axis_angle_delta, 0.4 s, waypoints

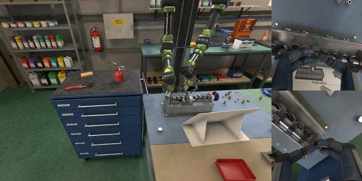R 532 -265 157, 0 0 -100, 78 -62 0, 6, tips 0 -12 129, 12 9 131, -12 13 131. L 485 -77 157, 0 0 -100, -7 100 0, 7, tips 0 12 128, 12 -14 131, -12 -12 130. Base. Camera 1364 -581 802, -83 4 -56, 6 100 -2

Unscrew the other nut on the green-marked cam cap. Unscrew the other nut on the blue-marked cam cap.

right position: 0.1 0.0 0.2; rotation: 0.00 0.00 -1.00 54.1; gripper: 1.6; thumb: 0.0 -0.4 0.0; index: 0.0 0.7 0.0; middle: 0.0 0.3 -0.1
left position: 0.3 -0.2 0.3; rotation: 0.00 0.00 -1.00 59.5; gripper: 1.4; thumb: 0.0 0.4 0.0; index: 0.0 -0.3 0.0; middle: 0.0 -0.3 0.0
base: 0.0 0.0 0.0
